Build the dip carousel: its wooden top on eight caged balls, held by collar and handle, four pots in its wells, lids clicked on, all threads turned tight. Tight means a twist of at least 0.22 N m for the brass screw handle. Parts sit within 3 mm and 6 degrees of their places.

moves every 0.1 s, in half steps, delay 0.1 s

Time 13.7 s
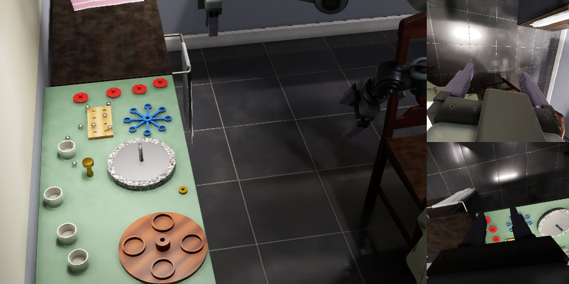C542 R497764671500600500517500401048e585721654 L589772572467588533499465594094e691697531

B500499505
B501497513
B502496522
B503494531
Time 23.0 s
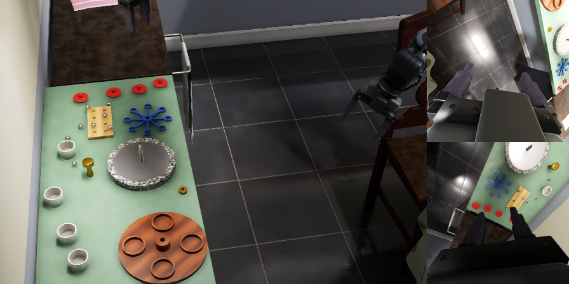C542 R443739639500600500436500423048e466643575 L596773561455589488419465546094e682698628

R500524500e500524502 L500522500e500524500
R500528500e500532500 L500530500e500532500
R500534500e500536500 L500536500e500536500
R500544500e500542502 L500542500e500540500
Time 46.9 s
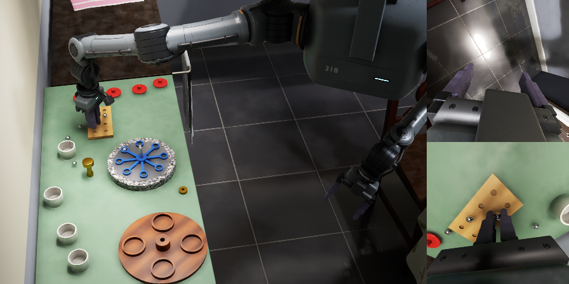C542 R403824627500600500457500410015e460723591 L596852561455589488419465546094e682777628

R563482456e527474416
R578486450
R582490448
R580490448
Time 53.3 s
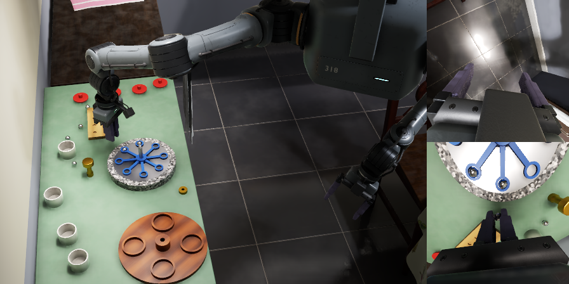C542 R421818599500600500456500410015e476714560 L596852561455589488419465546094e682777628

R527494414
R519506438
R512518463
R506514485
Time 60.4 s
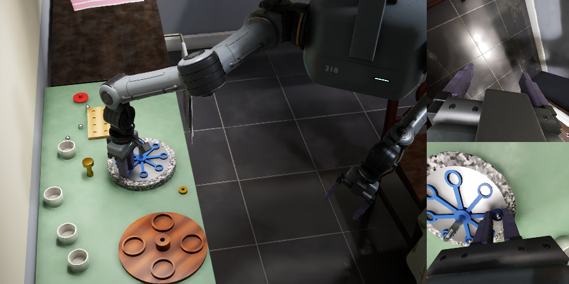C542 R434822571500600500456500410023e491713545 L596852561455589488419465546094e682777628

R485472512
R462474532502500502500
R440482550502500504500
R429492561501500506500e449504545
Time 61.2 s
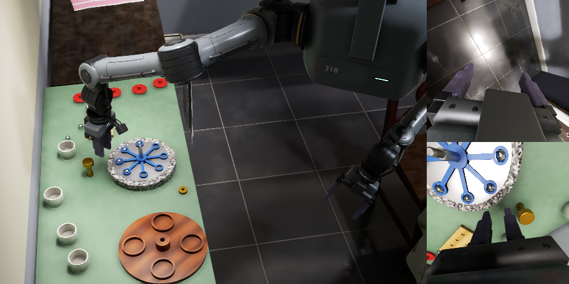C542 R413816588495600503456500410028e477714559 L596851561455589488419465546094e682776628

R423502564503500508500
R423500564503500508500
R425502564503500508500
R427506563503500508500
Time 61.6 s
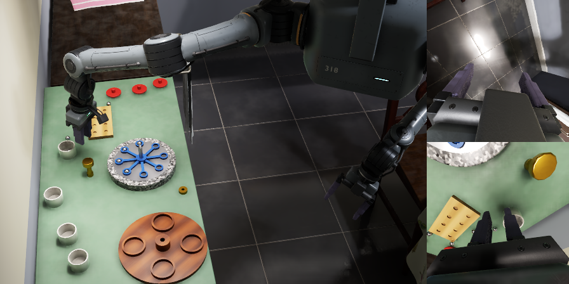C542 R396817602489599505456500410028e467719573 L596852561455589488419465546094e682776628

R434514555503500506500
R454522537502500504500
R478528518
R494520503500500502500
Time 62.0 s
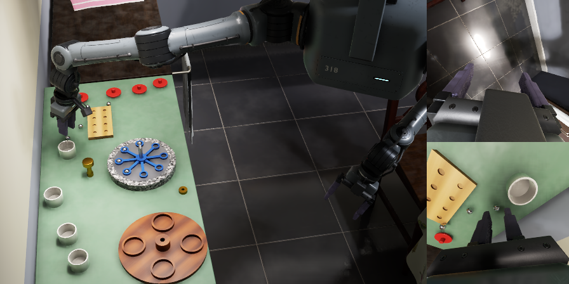C542 R382820614485599508456501410028e460725591 L595852561455589488419464546094e682777628

R498508500
hold
hold
R502516500
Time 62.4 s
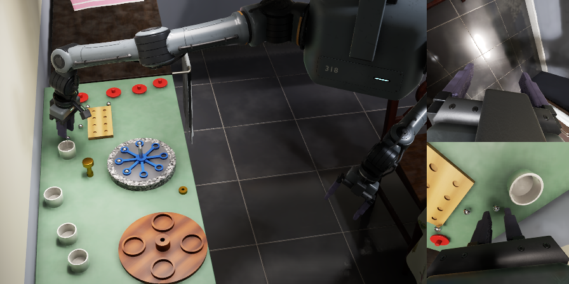C542 R381822615484598508456500410028e459727593 L596852561455589488419465546094e682777628

R504530502e499512508
R502534502
R500530502
R500516500
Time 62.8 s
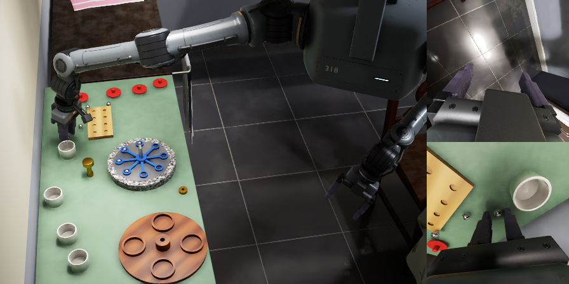C542 R381828615484598508456500410028e459729595 L596852561455589488419465546094e682776628

hold
hold
R500500500500500500482
hold
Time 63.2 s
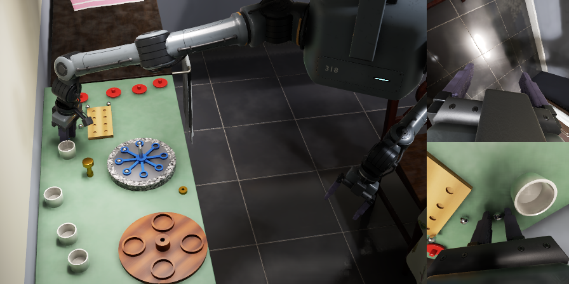C542 R381830615484598508456500410028e459731596 L596852561455589488419465546094e682776628

hold
hold
hold
hold
R502498500
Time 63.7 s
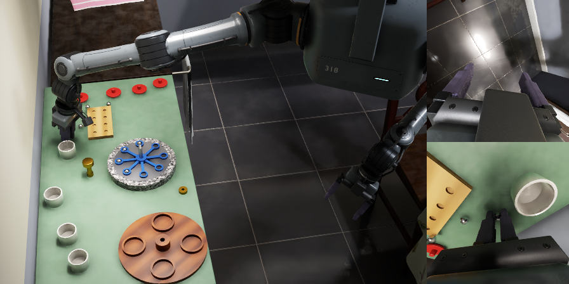C542 R381830615484598508456500410015e459731596 L596852561455589488419465546094e682776628

R512488497
R527478493
R556474484498500498500
R583474479499500494500
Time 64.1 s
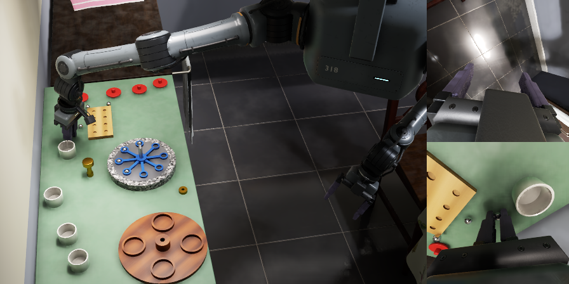C542 R384827615484598508456500410015e460728590 L595852561455589488419465546094e682776628

R597478478499500494500e534464411
R603482477497500492500
R603482477497500492500
R603482477497500492500
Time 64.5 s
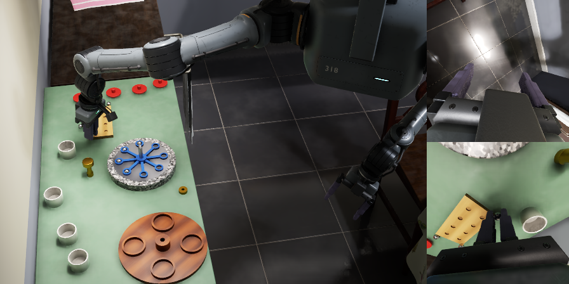C542 R407821609489599505457500410015e471719566 L596852561455589488419465546094e682777628

R605484475497500490500
R605486475497500490500e541474452
R603484477497500490500e543474452
R605484477497500490500e547482453
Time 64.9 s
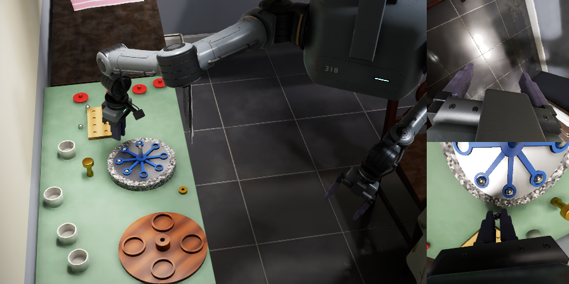C542 R430817604494600502456500410015e481714554 L596852561455589488419465546094e682777628

R603490477497500492500e547486457
R595500478497500494500e542490464
R564516485
R531530493500500496500
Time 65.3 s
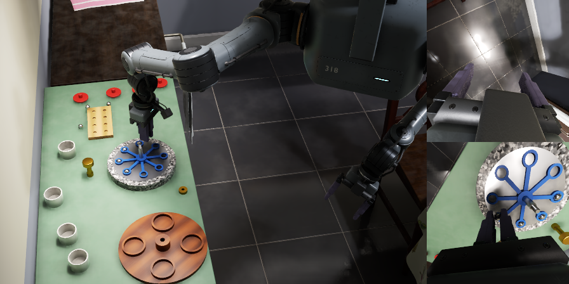C542 R449815600498600500456499410015e489712547 L596851561455589488419465546094e682776628

R510522499
R502508500
hold
hold
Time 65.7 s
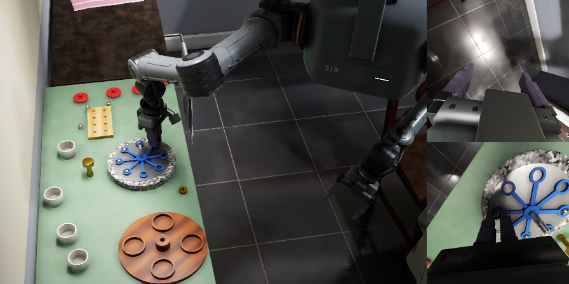C542 R453819599500600500456500410015e490714546 L596852561455589488419465546094e682776628

R500510500
R500516500500500500510
R500512500500500500508
hold
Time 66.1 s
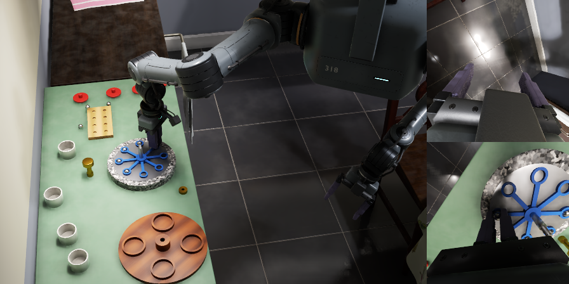C542 R454821599500600500456500410015e490716546 L596852561455589488419465546094e682776628

hold
R498496502500500500503
R494484503
R483474508500498500500
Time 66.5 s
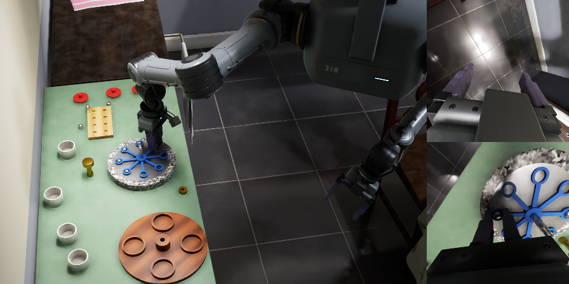C542 R453822599500600500456500410023e490716546 L596852561455589488419465546094e682776628

R457476522500492502500
R430488533500486502500
R415498541502482502500
R411504543502478504500
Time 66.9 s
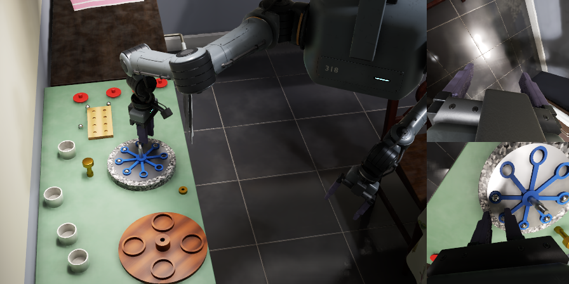C542 R444817603499600500462500408028e484715551 L596852561455589488419465546094e682776628

R413508543502476504500e448512557
R411508543500476504500e447514565
R411508543499476506500e453522565
R411508543501474506500e457524568
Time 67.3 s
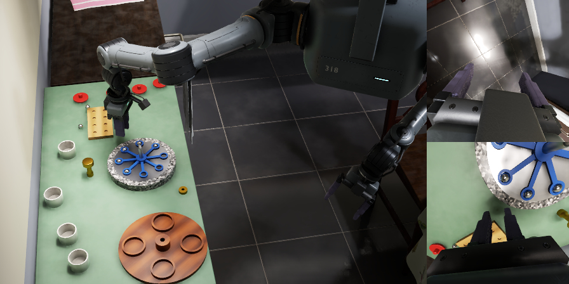C542 R424819613497600501479500402028e472719564 L596852561455588488419465546094e682777628

R411510541501476506500e460516574
R411510541499478506500
R413508541500480504500
R421508540500482504500
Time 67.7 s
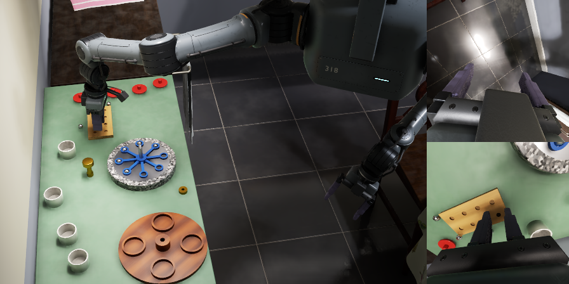C542 R404821622493600500497500400028e463723581 L596852561455589488419465546094e682777628

R439508528500488504500
R456506517500494502500
R477502508
R494500503
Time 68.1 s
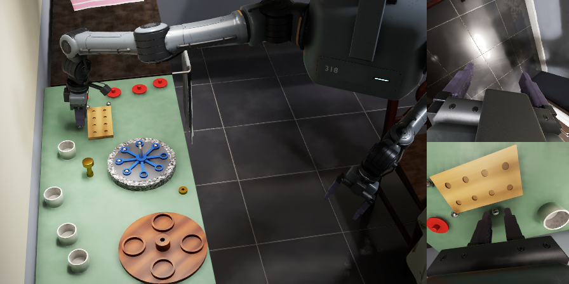C542 R390822629492600500507500400028e458727600 L596852561455589488419465546094e682777628

hold
hold
R500516502
R500530504
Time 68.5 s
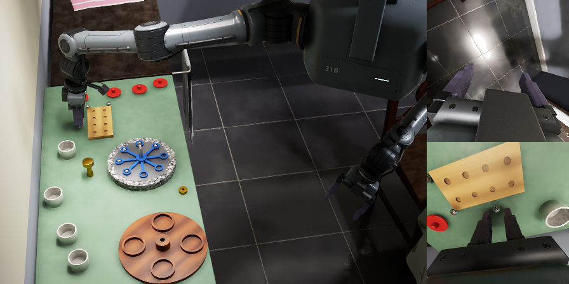C542 R389823629492600500507500400028e458728601 L596852561455589488419465546094e682777628

R502534504
R500530502
R500516500
R500504500
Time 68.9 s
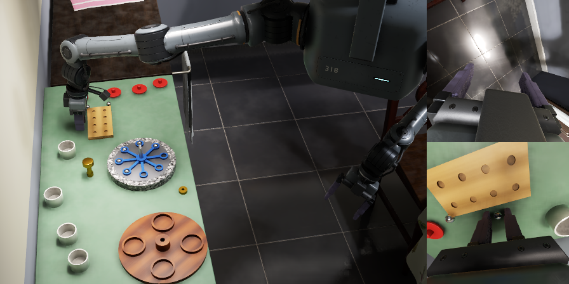C542 R389829630492600500507500400028e458731604 L596852561455589488419465546094e682777628

hold
R500500500500500500482
hold
hold
hold
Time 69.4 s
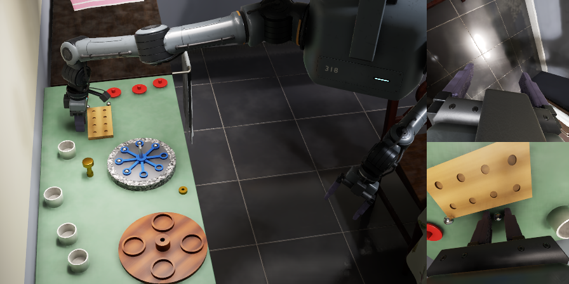C542 R389830630492600500507500400024e458732604 L596852561455589488419465546094e682777628

hold
hold
R500498500
R502482498
R509466495
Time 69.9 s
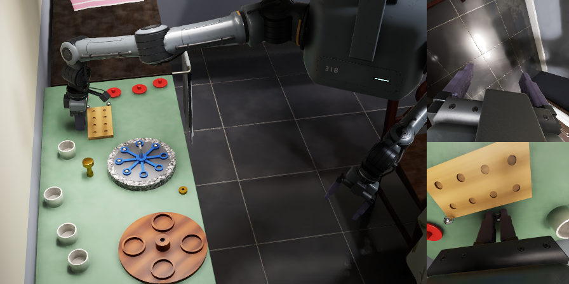C542 R389830630492600500507500400015e458732604 L596852561455589488419465546094e682777628

R530460479e507464434
R556460466500500498500
R573468455
R581478452500500496500
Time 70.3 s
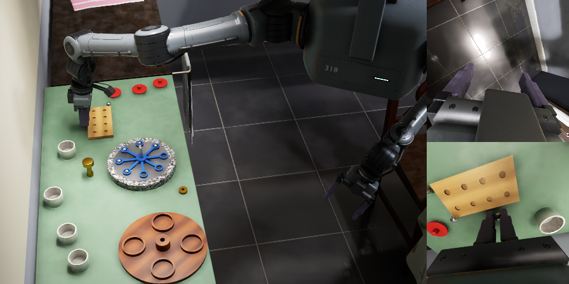C542 R398820624492600499507500400015e462724584 L595852561455589488419465546094e682776628

R585484453
R583486453500500496500
R584488449501500494500e544486424
R584490451e548486429
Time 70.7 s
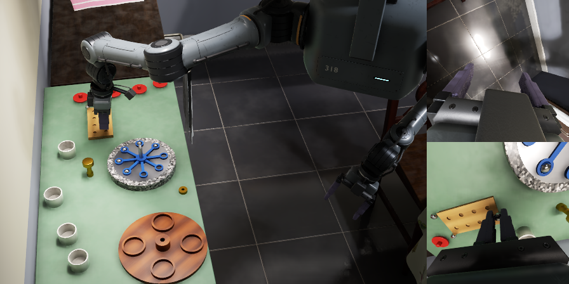C542 R414817615493600499507500400015e469722569 L596852561455589488419465546094e682776628

R586488451500500496500e552488431
R586488451501500494500e553470437
R584488451501500494500e554460445
R584488451e560468448
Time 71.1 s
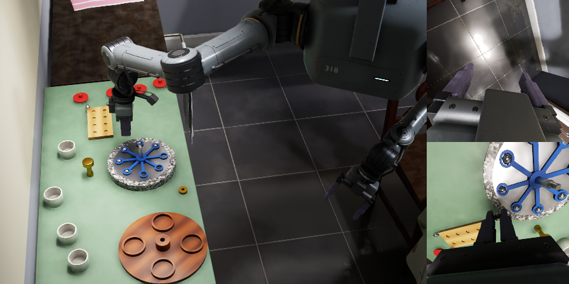C542 R435813602496600499507500400015e484715551 L596851561455589488418465546094e682776628

R586488451500500496500e566478449
R584492451500500496500e570482451
R575510456500500496500
R562528464500500496500
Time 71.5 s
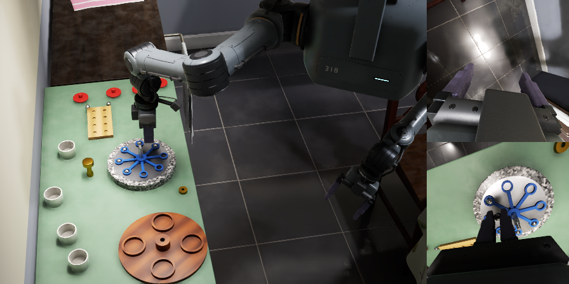C542 R454812592498600500507500400015e499712540 L596852561455589488419465546094e682777628

R536538480
R511538493
R500524498
hold
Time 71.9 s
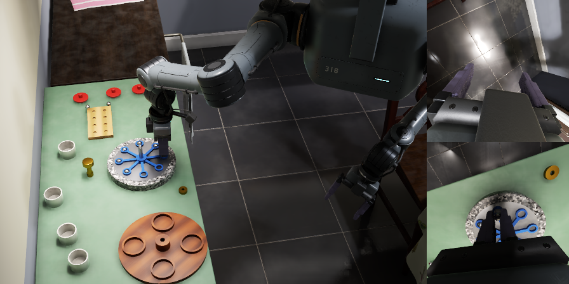C542 R461819588500600500507500400015e503717538 L596852561455589488419465546094e682777628

R500500500
hold
hold
hold
R500508500
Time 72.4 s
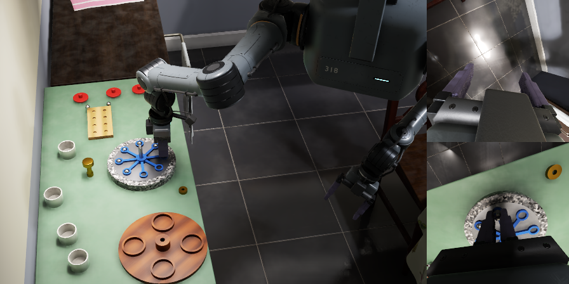C542 R461820588500600500507500400015e503717538 L596852561455589488419465546094e682777628

R500516500500500500510
R500512500500500500508
hold
hold
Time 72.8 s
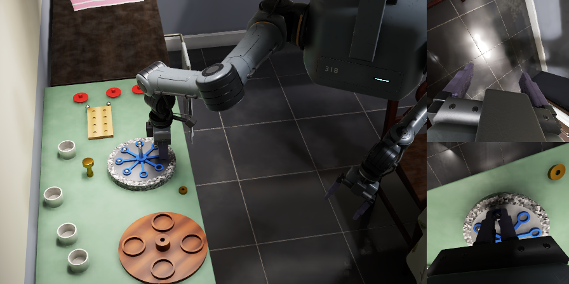C542 R461822588500600500507500400025e502718538 L596852561455589488419465546094e682777628

R498498502500500500503
R495484506
R487472513
R464474532
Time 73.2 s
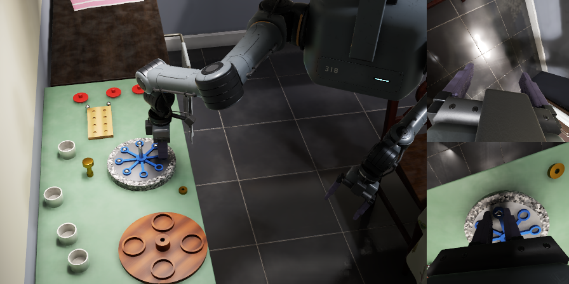C542 R460819589500600500507500400028e502717538 L596852561455589488419465546094e682777628

R442484552500500502500e437496540
R431492565e426500551
R429498567500500502500
R429504567500500504500
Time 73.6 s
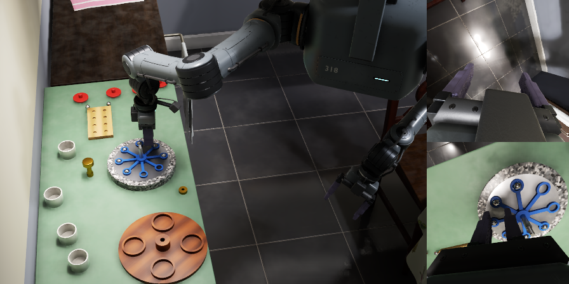C542 R447816600499600500507500400028e490716546 L595852561455588488419465546094e682777628

R429504567
R429504567500500504500
R427504567
R429504567500500504500
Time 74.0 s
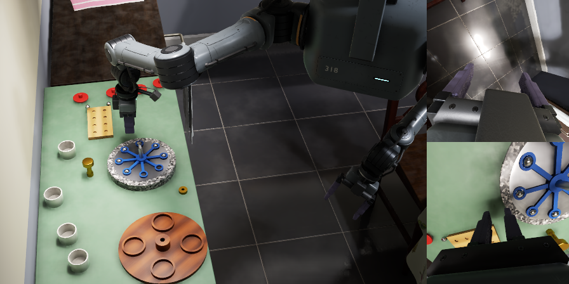C542 R431817615497600499507500400028e475720560 L596851561455588488419465546094e682777628

R429502567502500504500e452506575
R429502567502500504500e455504580
R427504567500500504500e463504587
R429504567500500504500
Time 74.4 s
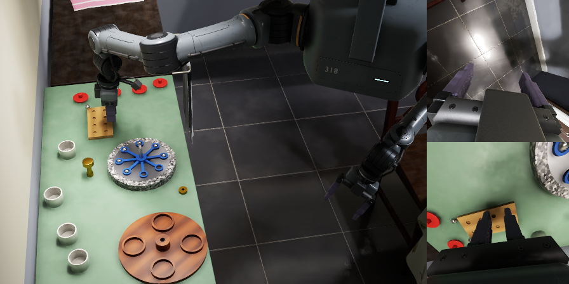C542 R412818632494600500507500400028e462722583 L596851561455589488419465546094e682777628

R429504567500500504500
R431504563500500504500
R435504560500500504500
R447504547
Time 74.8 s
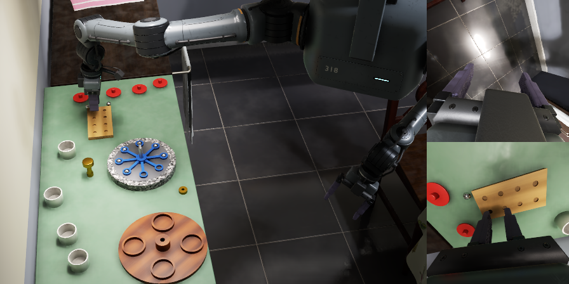C542 R399819645493600500507500400028e458723599 L595852561455588488419465546094e682777628

R464502532
R482500516500500502500
R494500503
hold
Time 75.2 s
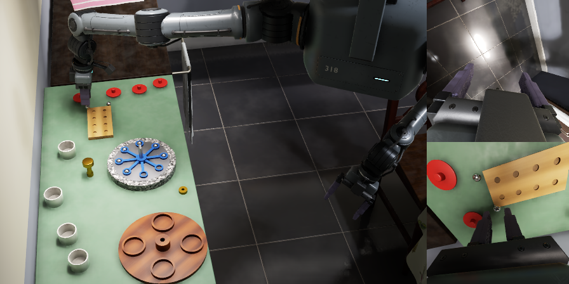C542 R392819651492600499507500400028e457725615 L596852561455589488419465546094e682777628

hold
R502516502
R504530502
R504534502
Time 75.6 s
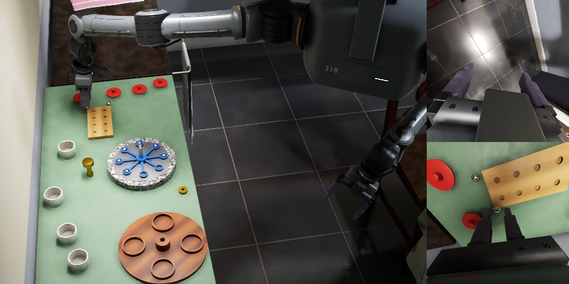C542 R392822651491600499507500400028e457726615 L595852561455589488419465546094e682777628

R502530500
R500516500
hold
R498500500
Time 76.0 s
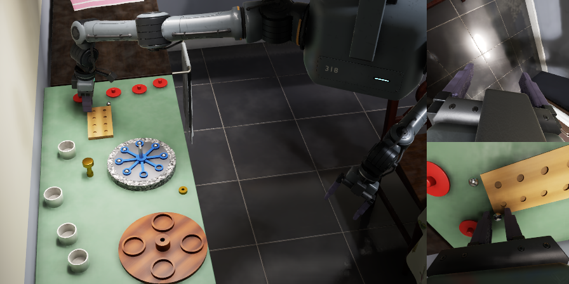C542 R392827651492600499507500400028e457729617 L596852561455589488419465546094e682777628

R498500500500500500482
R500500500
hold
hold
